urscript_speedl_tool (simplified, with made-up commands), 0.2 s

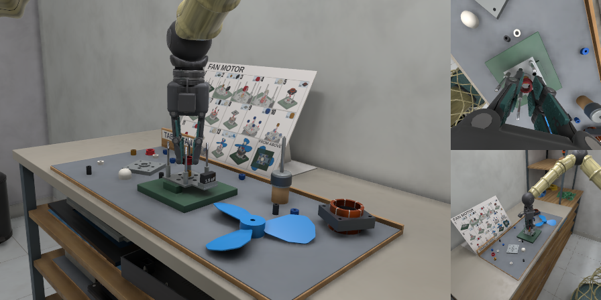R -71 226 820, 0 100 0, 100 0 1, 20. Camera 326, 1 26 97, 100 -3 0

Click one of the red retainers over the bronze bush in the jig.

speedl(in_tool([0.001, -0.002, 0.011, 0.00, 0.00, 0.00]), a=5)
rq_move(232)
